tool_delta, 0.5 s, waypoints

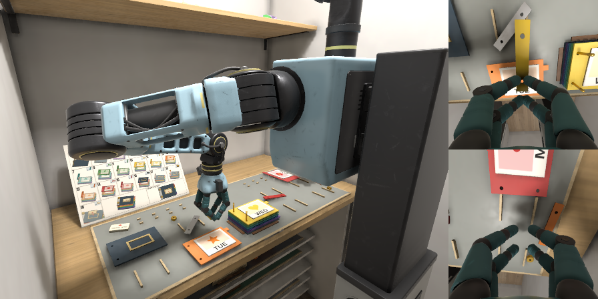R 385 430 1042, 0 100 -1, 71 1 70, 14, tips 19 -15 131, 19 15 131, -19 15 131, -19 -15 131. L -39 397 647, -1 100 -1, 86 1 51, 3, tips 19 8 130, 19 -11 130, -19 -5 130, -19 5 130. Base. Camera 501, 0 29 96, 100 1 0

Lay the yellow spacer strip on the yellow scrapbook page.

R500564509499500532500t500500500i500500500m500500500r500500500 L477618496499500491497t500480489i500530481m500529479r500470479 B500500500
